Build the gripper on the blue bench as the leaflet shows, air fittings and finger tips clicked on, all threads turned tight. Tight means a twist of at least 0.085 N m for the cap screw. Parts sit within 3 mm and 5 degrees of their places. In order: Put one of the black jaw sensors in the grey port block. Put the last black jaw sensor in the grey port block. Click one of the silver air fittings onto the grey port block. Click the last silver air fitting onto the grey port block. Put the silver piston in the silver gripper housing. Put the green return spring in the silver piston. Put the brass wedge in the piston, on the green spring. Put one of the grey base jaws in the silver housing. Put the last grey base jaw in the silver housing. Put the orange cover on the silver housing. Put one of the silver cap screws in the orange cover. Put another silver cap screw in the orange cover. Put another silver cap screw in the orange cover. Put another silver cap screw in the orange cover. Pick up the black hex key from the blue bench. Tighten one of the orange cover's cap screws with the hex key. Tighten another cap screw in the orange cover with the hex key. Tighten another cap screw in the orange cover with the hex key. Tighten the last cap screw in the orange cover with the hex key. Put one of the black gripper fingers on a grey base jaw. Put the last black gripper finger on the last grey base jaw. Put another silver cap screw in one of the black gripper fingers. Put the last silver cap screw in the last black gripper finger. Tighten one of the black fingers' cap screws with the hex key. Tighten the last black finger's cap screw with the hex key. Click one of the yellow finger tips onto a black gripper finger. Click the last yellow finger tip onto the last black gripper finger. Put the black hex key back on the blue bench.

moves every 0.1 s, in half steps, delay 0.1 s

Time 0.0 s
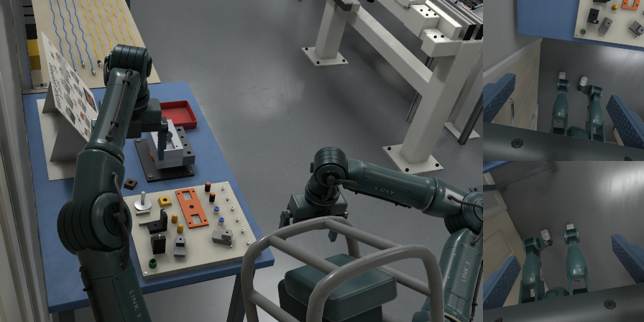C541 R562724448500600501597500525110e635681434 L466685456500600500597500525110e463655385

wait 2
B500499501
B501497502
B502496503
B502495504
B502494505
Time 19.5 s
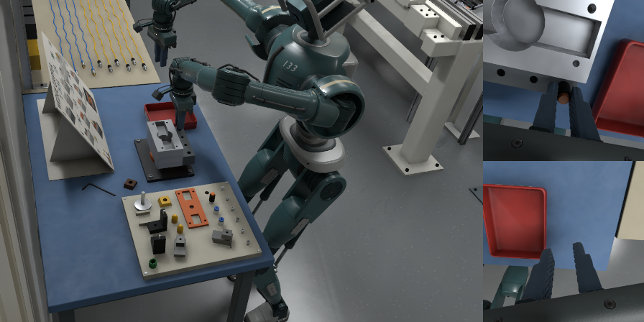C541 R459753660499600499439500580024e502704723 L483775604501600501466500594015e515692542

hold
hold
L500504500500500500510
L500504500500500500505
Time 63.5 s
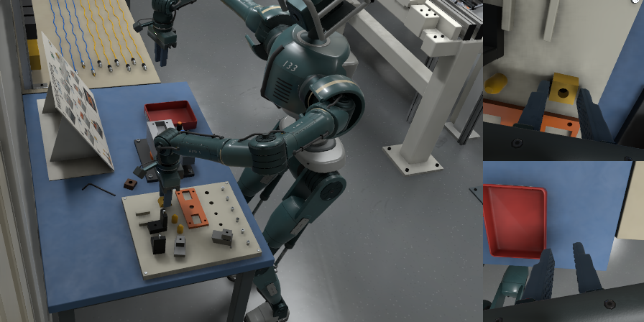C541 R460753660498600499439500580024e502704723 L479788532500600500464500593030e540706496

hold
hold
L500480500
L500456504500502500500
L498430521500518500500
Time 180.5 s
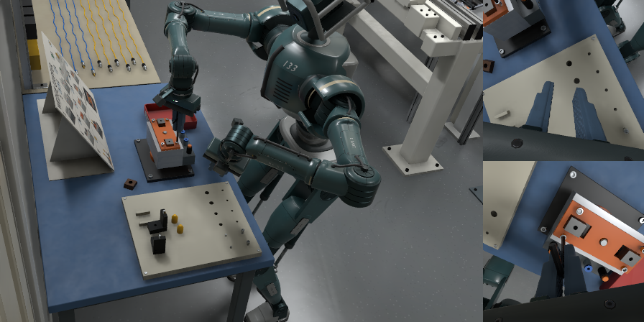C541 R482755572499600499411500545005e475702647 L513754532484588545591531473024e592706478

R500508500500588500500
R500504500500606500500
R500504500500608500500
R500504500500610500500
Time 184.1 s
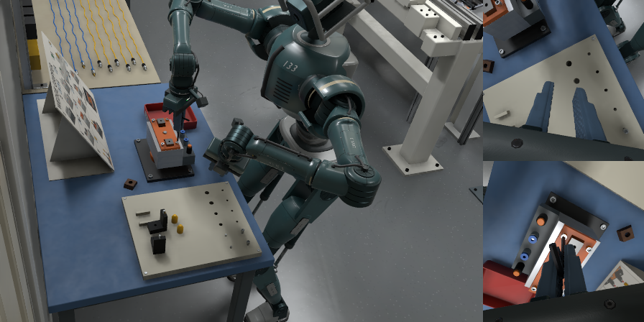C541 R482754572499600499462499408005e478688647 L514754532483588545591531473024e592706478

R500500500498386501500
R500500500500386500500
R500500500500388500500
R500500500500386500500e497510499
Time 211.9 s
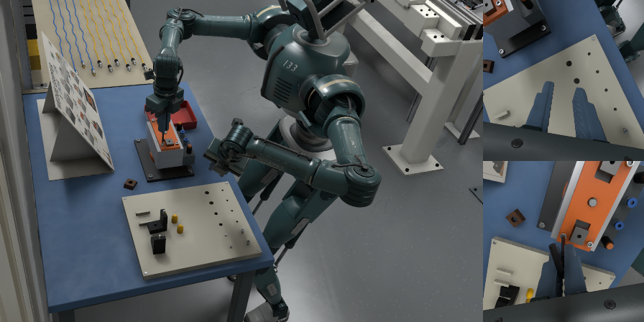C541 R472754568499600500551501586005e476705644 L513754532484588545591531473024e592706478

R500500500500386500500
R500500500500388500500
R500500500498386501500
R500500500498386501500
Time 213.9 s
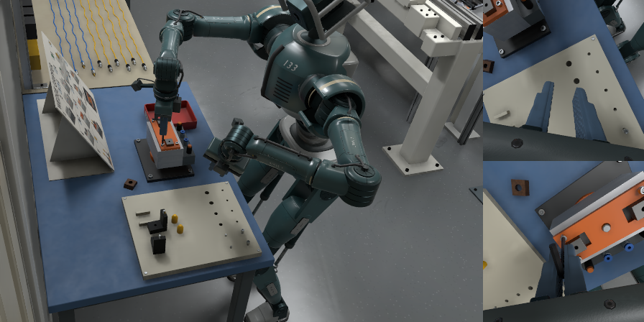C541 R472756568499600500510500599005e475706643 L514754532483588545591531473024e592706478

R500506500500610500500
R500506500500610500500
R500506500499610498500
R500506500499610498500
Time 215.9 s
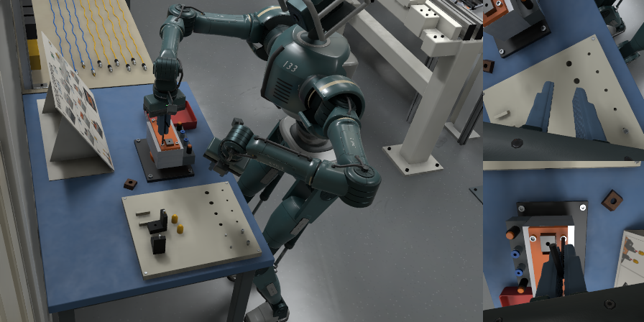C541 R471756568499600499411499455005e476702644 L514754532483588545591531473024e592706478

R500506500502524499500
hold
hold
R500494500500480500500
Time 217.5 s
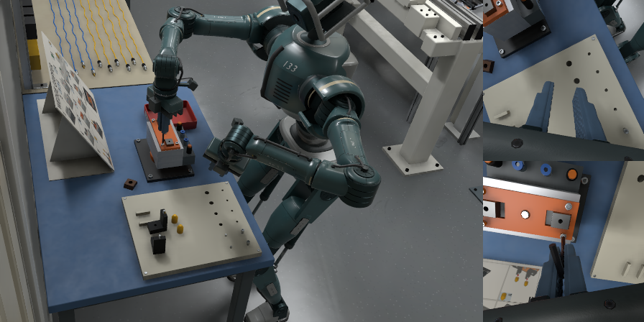C541 R471754568499600500576501435005e476704643 L513754532484588545591531473024e592706478

R502500499498384501500
R500500500500386500500
R500500500500386500500
R500500500500386500500
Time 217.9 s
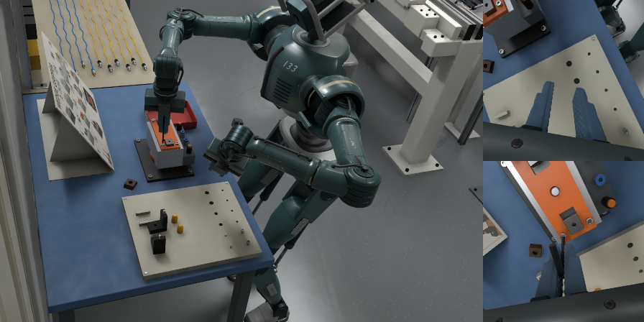C541 R472754568499600500599501516005e476705643 L513754532484588545591531473024e592706478

R501500502500386500500
R501500502500386500500
R500500500500386500500
R500500500500384500500
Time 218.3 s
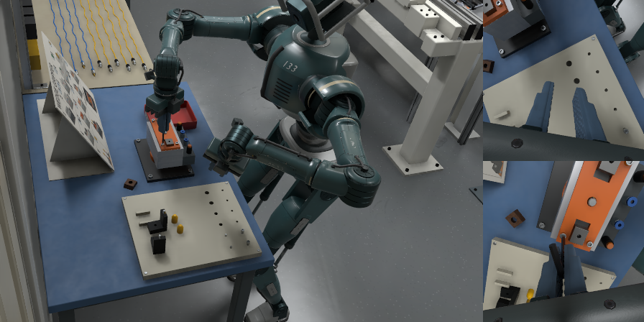C541 R472754568499600500552501586005e476706643 L513754532484588545591531473024e592706478

R500500500500384500500
R498500501500386500500
R498500501500386500500
R500500500500386500500
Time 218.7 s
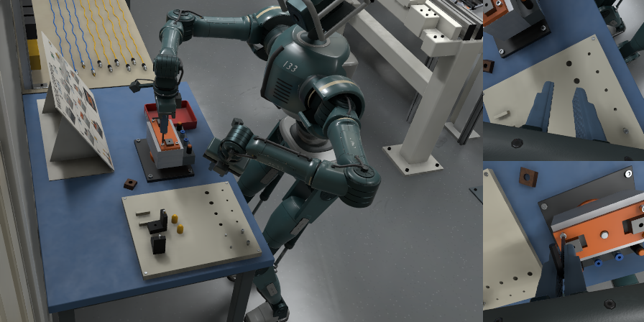C541 R472754568499600500467500595005e476706643 L513754532484588545591531473024e592706478

R500500500500392500500
R500500500500434500500
R500500500500478500500
R500500500500496500500
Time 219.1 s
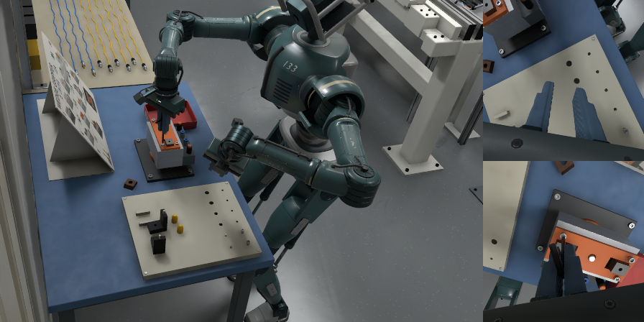C541 R471754568499600500419499558005e476707643 L513754532484588545591531473024e592706478

hold
hold
R500504500
R499508498
R500512500
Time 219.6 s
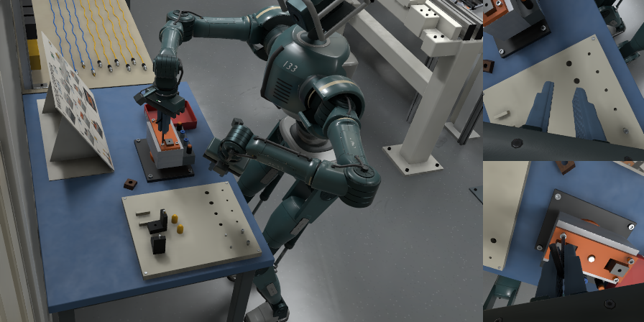C541 R471754568499600500418499557005e476707643 L513754532484588545591531473024e592706478

R500514500498506501500
R500510500498546501500
R500510500500588500500
R500506500502606499500
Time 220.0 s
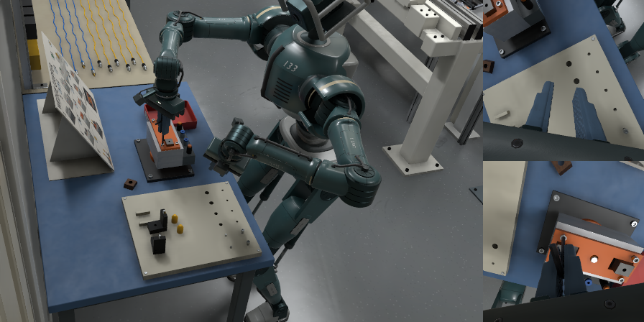C541 R472756568499600499427499569005e475708644 L514754532483588545591531473024e592706478

R500504500500608500500
R500504500500608500500
R500504500499610498500
R500504500499608498500
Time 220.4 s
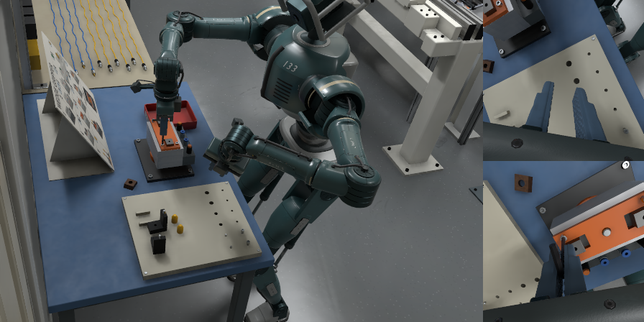C541 R472756568498600500500500600005e475708643 L514754532483588545591531473024e592706478

R500504500500610500500
R500504500502610499500
R500504500502610499500
R500504500500610500500e500492500
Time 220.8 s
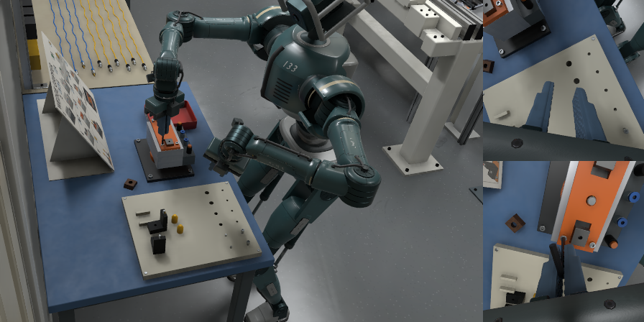C541 R471756568499600500574501568005e475708643 L514754532483588545591531473024e592706478

R500504500500610500500
R500504500500608500500
R500504500500608500500
R500504500500610500500
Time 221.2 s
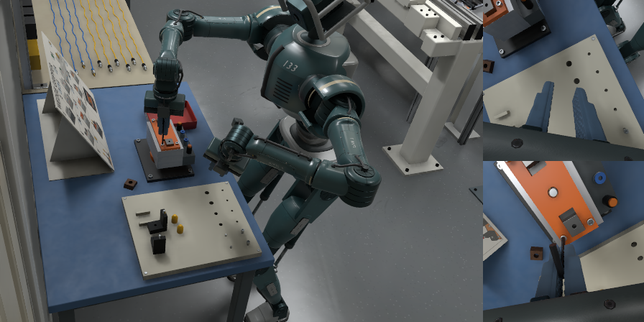C541 R471756568499600500600501491005e476706643 L514754532483588545591531473024e592706478

R500504500499610498500
R499504498499610498500
R499504498502610499500
R500504500502608499500
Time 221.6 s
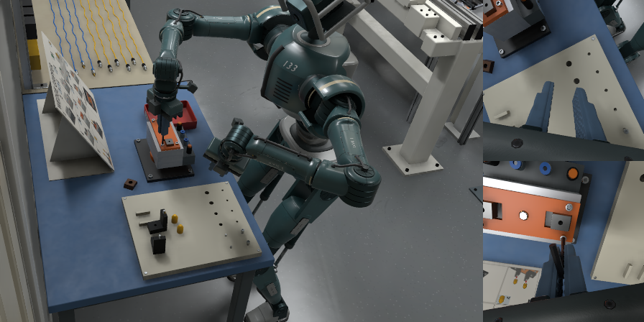C541 R471756568499600499561500420005e476706644 L514754532484588545591531473024e592706478

R500504500500610500500
R500504500500610500500
R500504500500610500500
R500504500500610500500
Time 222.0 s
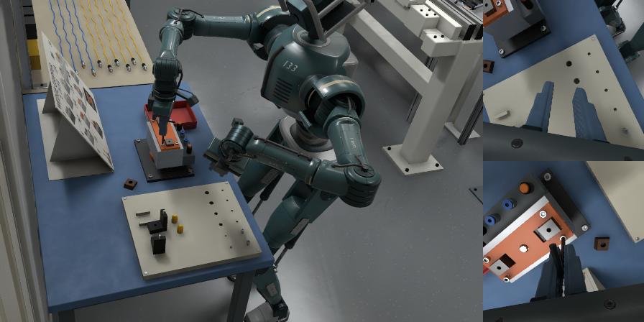C541 R471756568499600500483500401005e476705643 L514754532483588545591531473024e592706478

R500504500500610500500
R500504500499610498500
R500504500499602498500
R500504500500564500500
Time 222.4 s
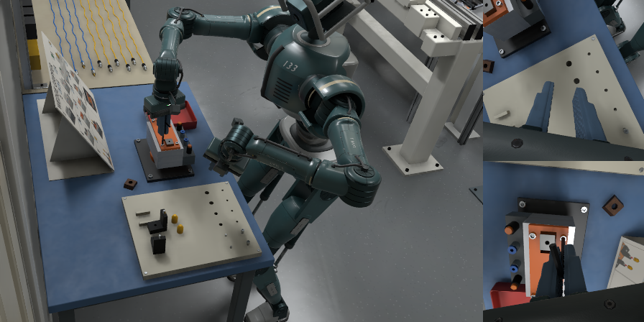C541 R471756568499600499415499447005e476705644 L514754532483588545591531473024e592706478

hold
hold
hold
R499494498500482500500
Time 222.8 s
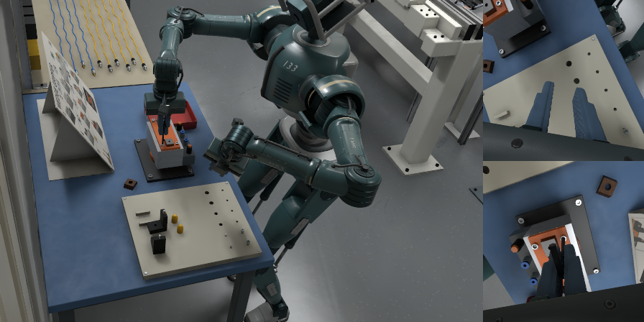C541 R471756568499600499404499472005e476704644 L514754532483588545591531473024e592706478

R499484498500458500500
R500484500500426500500
R500494500500400500500
R500500500500390500500
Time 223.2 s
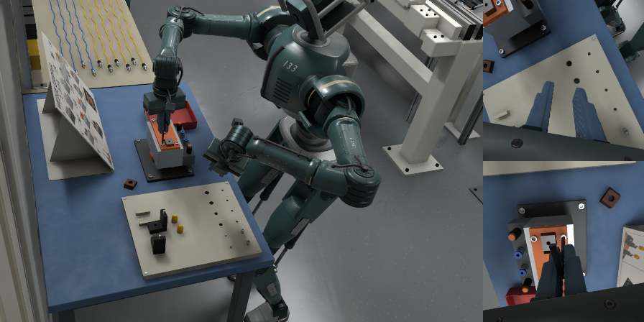C541 R471754568499600499418499443005e476704644 L513754532484588545591531473024e592706478

R500500500500386500500
R502500499500384500500
R501500497498386501500
R500500500498386501500
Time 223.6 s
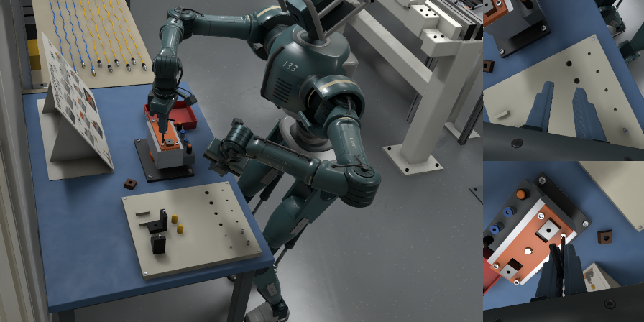C541 R471754568499600500489500401005e476705643 L513754532483588545591531473024e592706478

R500500500500386500500
R500500500500386500500
R500500500500386500500
R501500502500386500500
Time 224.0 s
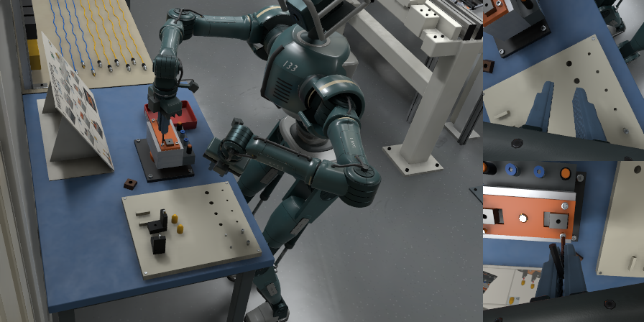C541 R471754568499600500569500428005e476705643 L513754532484588545591531473024e592706478

R500500500500386500500
R500500500498386501500
R500500500498386501500
R500500500500384500500
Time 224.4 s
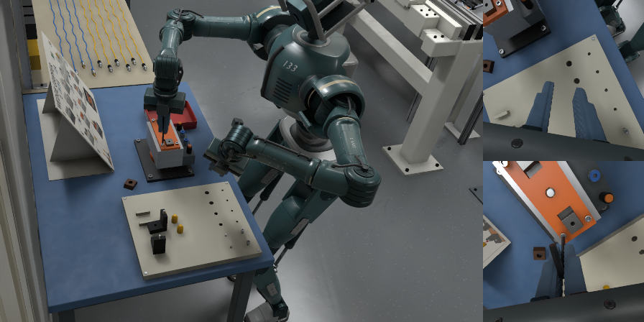C541 R472754568499600500600501505005e476706643 L513754532484588545591531473024e592706478

R500500500500386500500
R500500500500386500500
R501500502500386500500
R500500500500386500500
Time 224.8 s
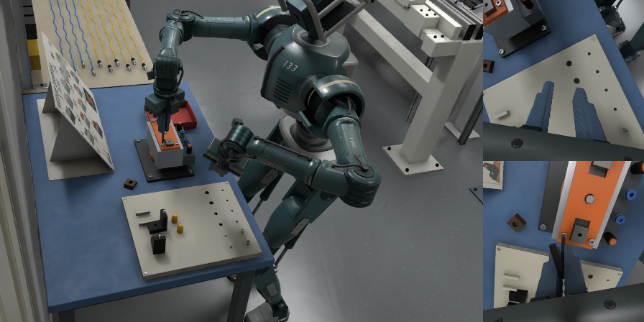C541 R472754568499600500559501580005e476706643 L513754532484588545591531473024e592706478

R500500500500386500500
R500500500500388500500
R500500500500386500500
R498500501500384500500
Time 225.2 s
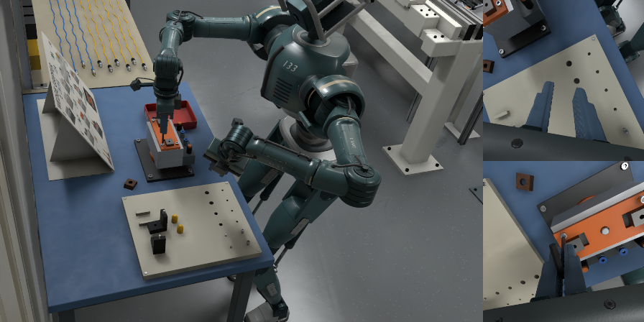C541 R472754568499600500478500597005e476707643 L513754532484588545591531473024e592706478

R500500500500392500500
R500500500500434500500
hold
hold
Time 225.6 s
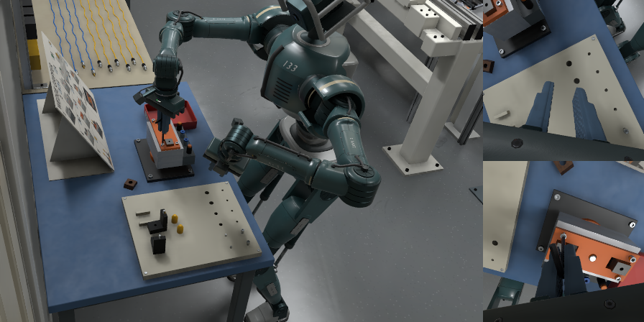C541 R471754568499600500419499558005e476707643 L513754532484588545591531473024e592706478

hold
R500504500
R500510500
R500514500498498501500
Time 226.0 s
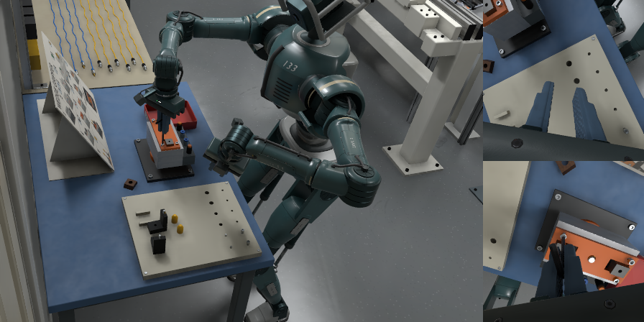C541 R471755568499600500418499557005e476707643 L513754532484588545591531473024e592706478

R500514500498506501500
R500510500500546500500
R500508500500588500500
R500504500500606500500
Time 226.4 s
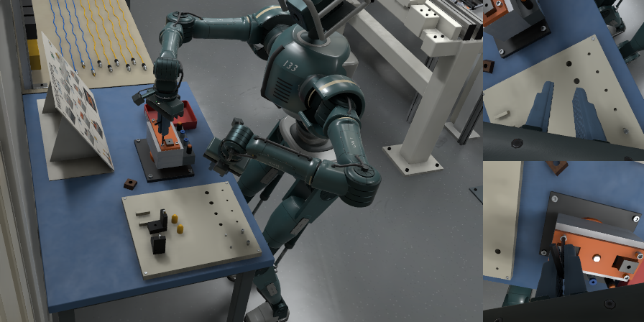C541 R472756568499600499434500575005e475708644 L514754532483588545591531473024e592706478

R500504500500608500500
R500504500501608497500
R500504500499610498500
R500504500500610500500
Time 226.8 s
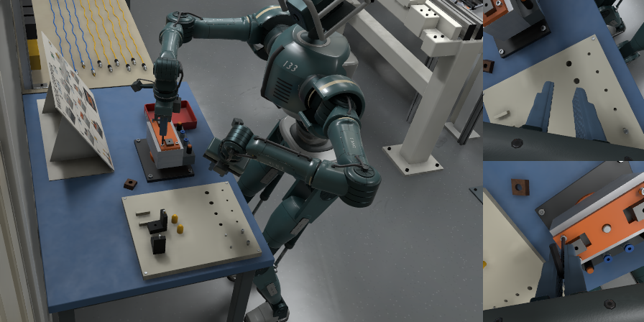C541 R472756568499600500509500600005e475708643 L514754532484588545591531473024e592706478

R500504500500610500500
R500504500502610499500
R500504500502610499500
R500504500500610500500
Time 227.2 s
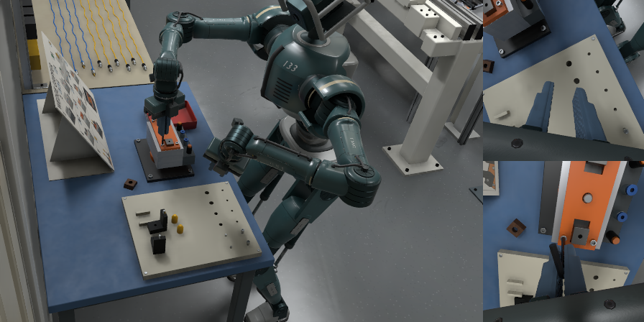C541 R472756568499600500580501560005e475708643 L514754532483588545591531473024e592706478

R500504500500610500500
R500504500500610500500
R500504500500610500500
R500504500500610500500
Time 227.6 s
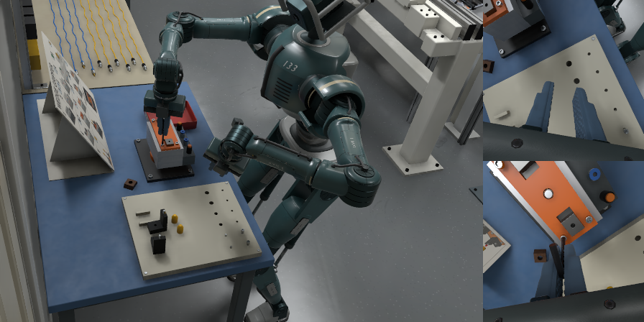C541 R471756568499600500598501482005e475708643 L514754532483588545591531473024e592706478

R500504500499610498500
R500504500499610498500
R499504498502610499500
R499504498502610499500
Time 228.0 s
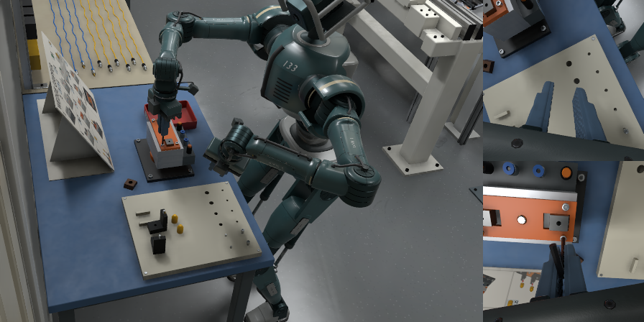C541 R471756568499600499553500415005e475708644 L514754532483588545591531473024e592706478

R500504500500610500500
R500504500500610500500
R500504500500610500500
R500504500500610500500
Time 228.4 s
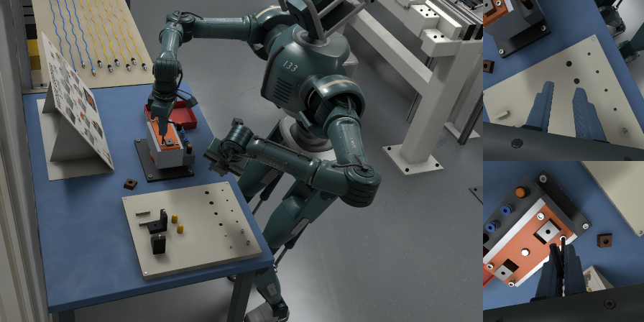C541 R471756568499600500473500404005e475708643 L514754532483588545591531473024e592706478

R500504500500612500500
R500504500499610498500
R500504500499602498500
R500504500500564500500
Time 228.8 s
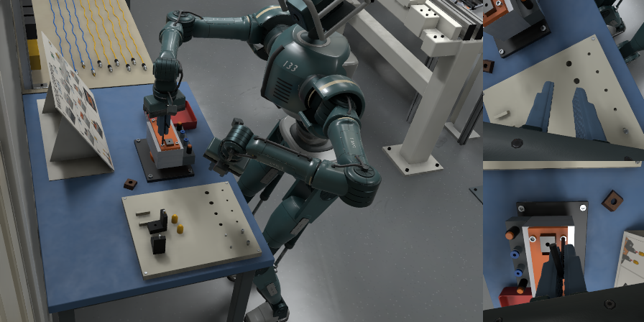C541 R471756568499600499411499454005e475707644 L514754532483588545591531473024e592706478

R499504498500524500500
hold
hold
R500494500500482500500
